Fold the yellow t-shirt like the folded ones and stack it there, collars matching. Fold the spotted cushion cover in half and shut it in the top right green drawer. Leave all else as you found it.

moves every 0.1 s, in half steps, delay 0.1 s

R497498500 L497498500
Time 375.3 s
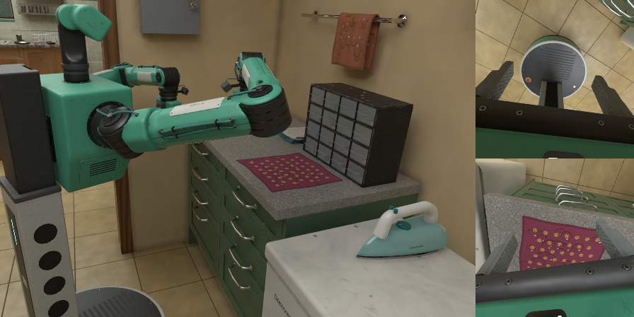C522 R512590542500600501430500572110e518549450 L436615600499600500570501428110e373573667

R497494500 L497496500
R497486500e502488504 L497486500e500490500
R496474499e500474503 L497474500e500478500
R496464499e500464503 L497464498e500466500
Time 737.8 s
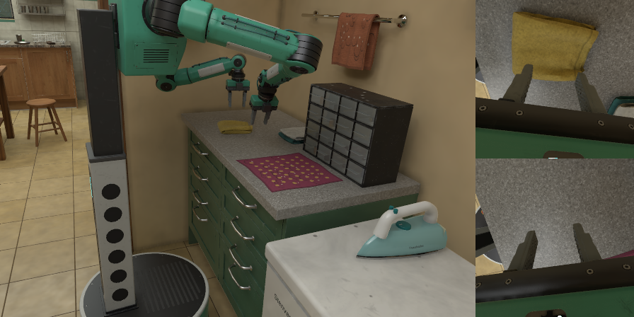C522 R527611635486594532595503530050e549525532 L503611698500600499597500524059e413581705

hold
R498498489498498499500 L515520503499500504490e519486514
R499498477497496498500 L528540506500500507481e534482515
R501498464497496498500 L531546508500500507500e536490501
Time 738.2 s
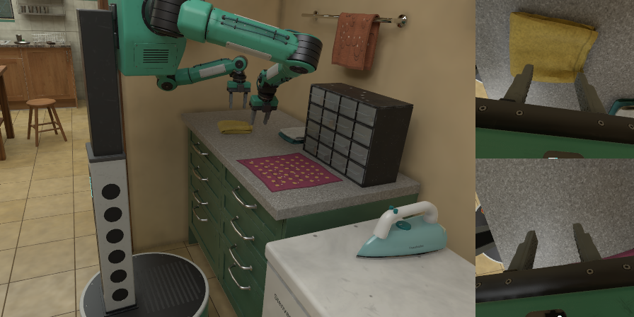C522 R527611634487594531595503531050e549525531 L505614699498600499597503524047e414580706

R502498457495498496500 L525542503498500506494e534498490
R500498453495498496500 L518536499498500506500
R498498452495498496500 L512532497499500504497
R498498452495498496500 L510530497499500504500
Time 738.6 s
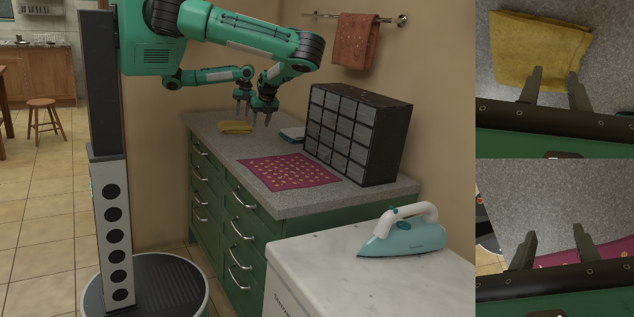C522 R528611625488595528594502533050e549523526 L510623699492600498597508524031e421579705

R500498453494498498500 L505530496499500504500
R499500454494498498500 L504528495
R499500454494498498500 L502526494500500503496
R497498453495500496500 L503520492
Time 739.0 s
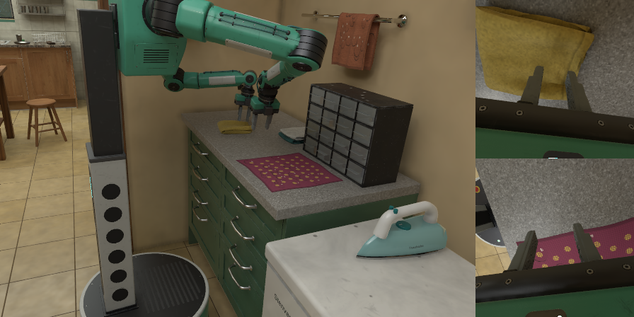C522 R528611615490597523594501534050e549521518 L512630699489599498597511524027e424580703

R497498453495500496500 L504514491499500502500
R497498453496498499500e497486470 L503508485
R497498453496498499500 L504504478
R497498453497498498500 L505502469
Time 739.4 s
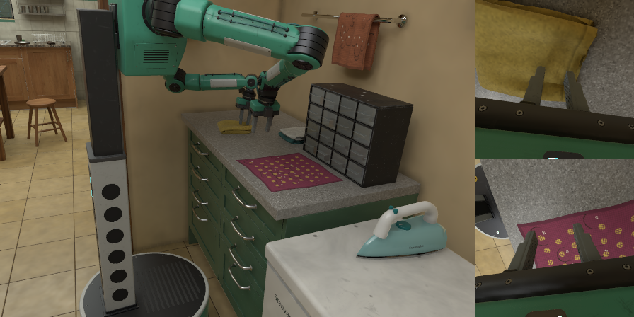C522 R528611605491598520594501535050e548519511 L513633696488599497596512523027e426581701

R496500455497498498500 L506500465
R497500453495498496500 L508498466
R496498455 L507498470
R496498455496500499500 L507498470
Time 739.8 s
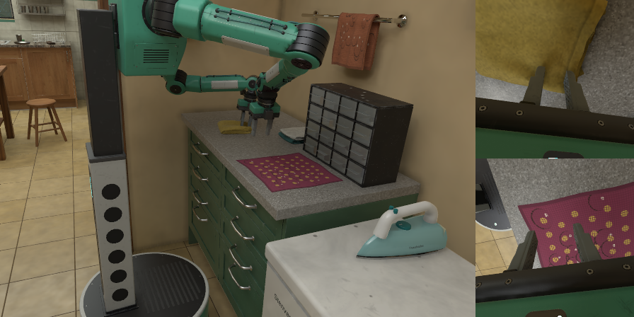C522 R528611595493598517593500536050e546518503 L515633689488599497596512523027e428583697

R493498455496500499500 L507498470
R495500456497498498500 L504498474
R494502454497498498500e490488470 L504496478500500500504
R494502454 L500492483501500498500
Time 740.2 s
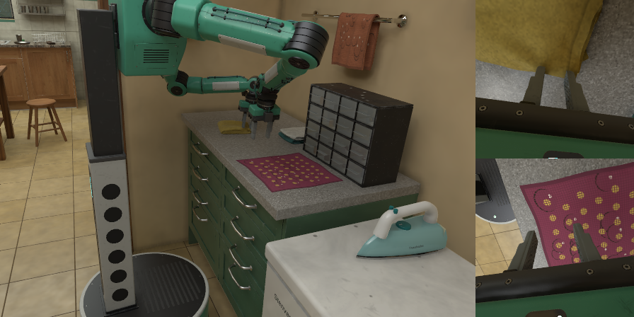C522 R527611585494599515593500537050e543516495 L516633683488599497596512523027e430584694

R493502458496500499500 L495484486501500496512
R492504457496498499500 L491476489501500496500
R492504457 L488470493501500496510e490498510
R493506455498498499500 L476470502502500494500e477498518
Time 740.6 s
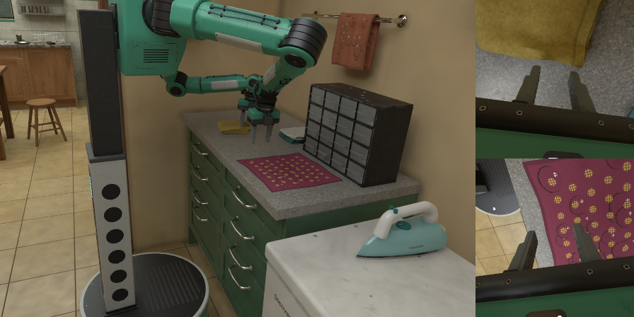C522 R526612575494599513593500538050e540515488 L516629680490600498597510524048e429584693

R493506455497500498500 L465474511500500493514
R490506456497500498500 L450478521500500493500
R489506457 L440478528501500491511
R491508459498498499500 L436484530503500492500
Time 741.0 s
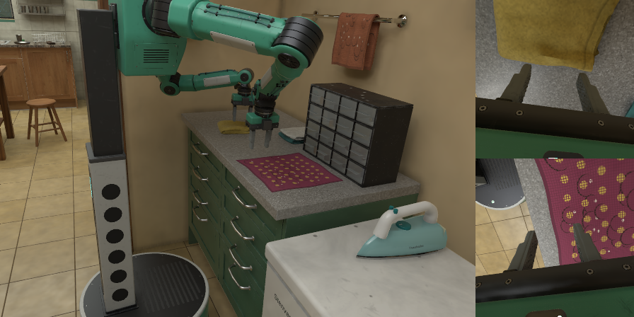C522 R525614565495599511592500538050e536514480 L507624683496600499597504524073e420584698

R492508457496498499500 L439488530502500494508
R489508457 L447494526501500496500
R491510459498500499500 L453498520501500496507
R492510457498500499500 L457502515501500496500
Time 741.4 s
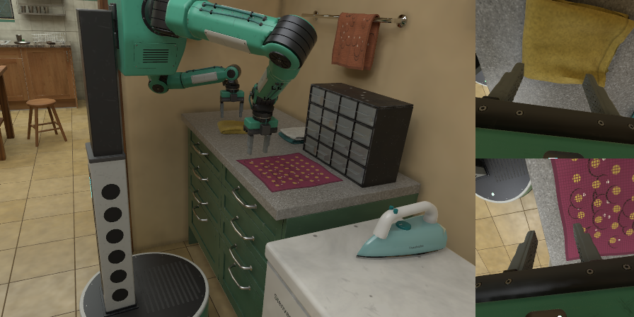C522 R523616556496599509592500539050e531514472 L495622689501600500597499524089e406584703

R489508457 L458506514502500497505
R490506466498498499500 L459510512501500498500e461490513
R493504475 L465512511
R495502489 L480506507
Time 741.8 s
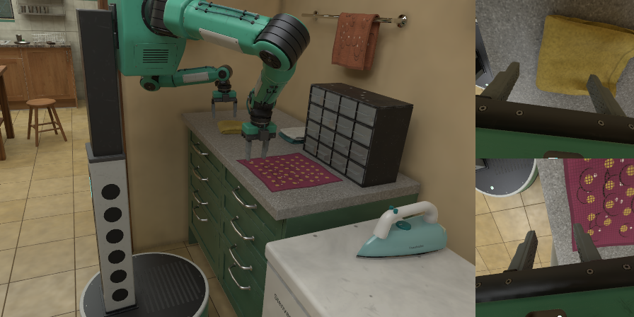C522 R521618548496600508592500540050e525513466 L487624692503600501597497524094e395582706

L492502501
hold
hold
hold
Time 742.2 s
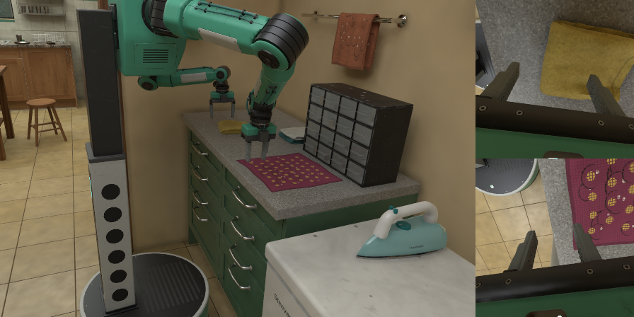C522 R521618547496600508592500540050e524513465 L485625693503600501597497524094e392581706

L497498500
hold
L498500503
hold
L499500502
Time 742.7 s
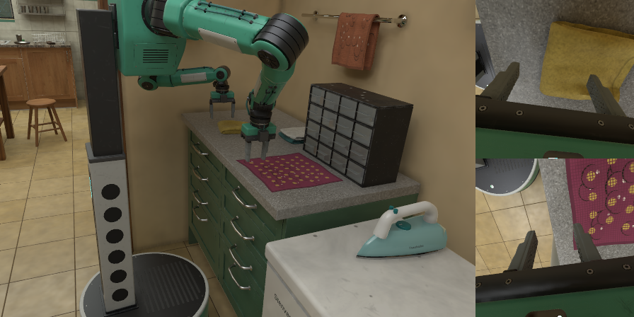C522 R521618547496600508592500540050e524513465 L485625693503600501597497524094e392581707

hold
hold
L495510496499500502500
L493522492498500503500
L491526491499502504500
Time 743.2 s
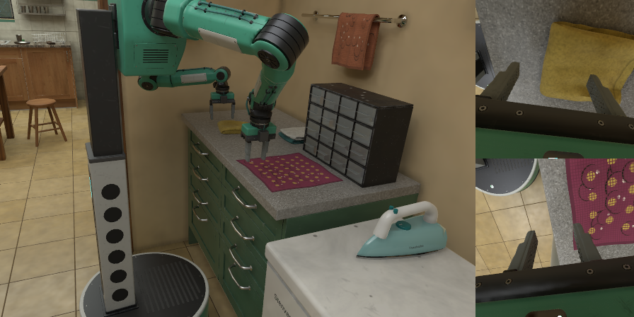C522 R521618547496600508592500540050e524513465 L485627693502600500597498524094e392582706

L493526492499502504500
L495522494
L495518496499500502500
L496516499
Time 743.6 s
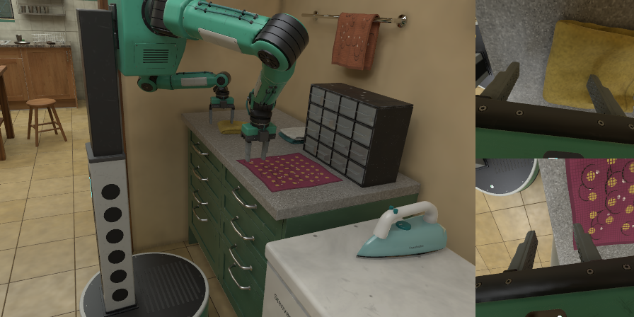C522 R521618547496600508592500540050e524513465 L484632691499600500597501523094e392583705

L497516500
L497514500
L497508500
L498504499
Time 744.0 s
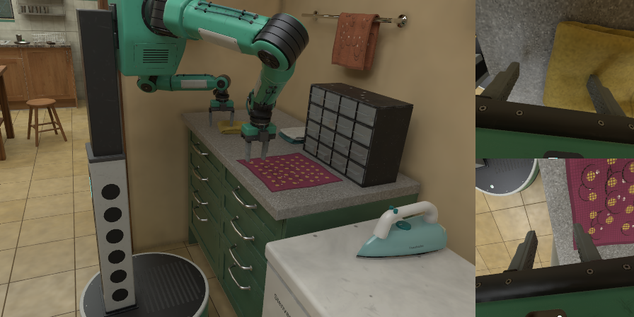C522 R521618547496600508592500540050e524513465 L484635691499600499597501523094e392583704

hold
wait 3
L497500500
L497502500
L497504500
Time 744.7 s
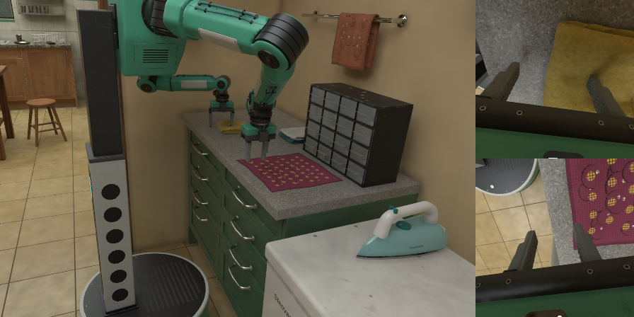C522 R521618547496600508592500540050e524513465 L484636691499600499597501523094e392584703

L497504500
L497504500
L499504502
L500504500
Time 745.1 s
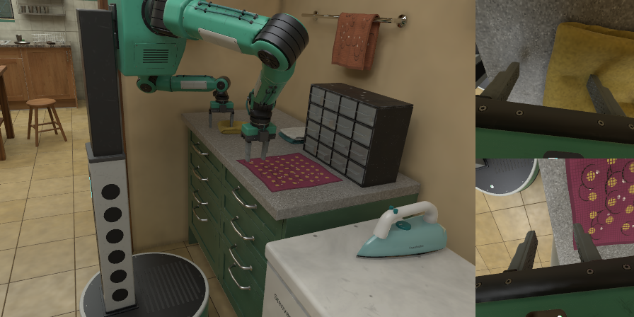C522 R521618547496600508592500540050e524513465 L484637691499600500597501523094e392584703

L498504499
hold
L497502500
hold
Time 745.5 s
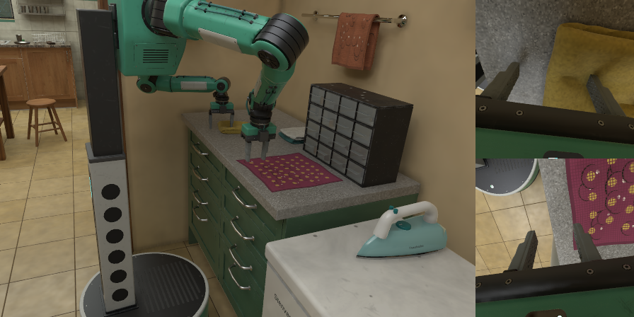C522 R521618547496600508592500540050e524513465 L484638691499600500597501523094e392584703

hold
hold
L498502499
hold
hold
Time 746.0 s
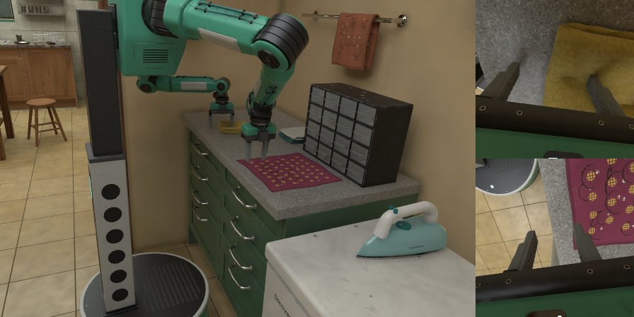C522 R521618547496600508592500540050e524513465 L484638691499600500597501523094e392584703

L497502500
hold
L497502500
hold
L493502500
L487502498
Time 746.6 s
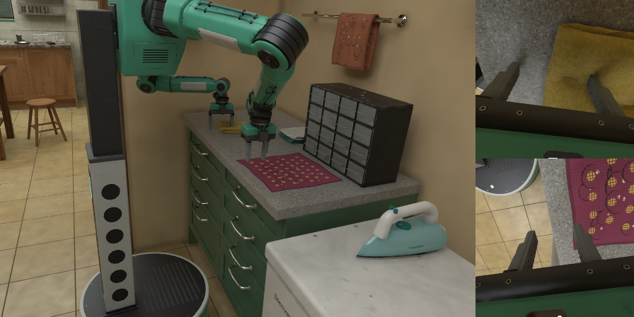C522 R521618547496600508592500540050e524513465 L484639691499600500597501523094e392584703

L479502495
L475504494500500503500
L474502496
L475502497
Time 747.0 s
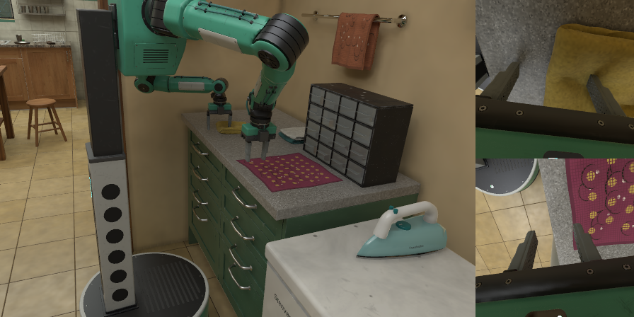C522 R521618547496600508592500540050e524513465 L481639690499600500597501523094e389584703

L475504497
L475504494
L473504493
L470504493
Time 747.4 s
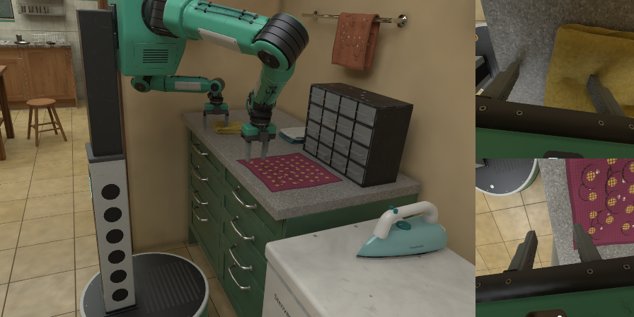C522 R521618547496600508592500540050e524513465 L476639689499600500597501523094e385583703

L468504494500500500500
L465506494501500498500
L466506492500500497500
L468506494501500496500
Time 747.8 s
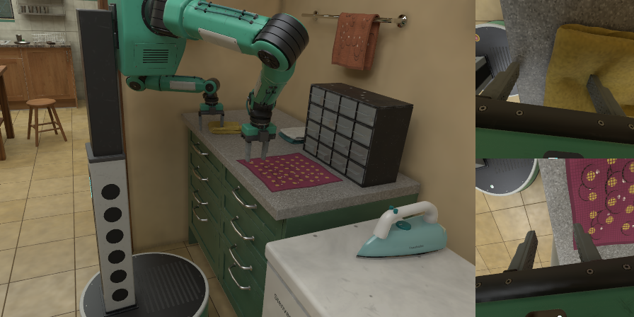C522 R521618547496600508592500540050e524513465 L471639688501600501597499523094e378582703

L472506494502500494500
L478506496502500494500
L482508497503500490500
L485508497505500484500
